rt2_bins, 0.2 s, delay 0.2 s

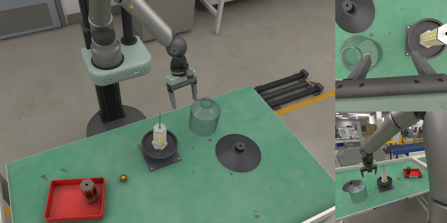R 541 180 211, 38 3 -93, 9 -100 1, 86. Camera 1243 -227 1087, -59 28 -76, 41 91 2

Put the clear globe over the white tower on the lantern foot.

0 122 158 128 128 133 133 56
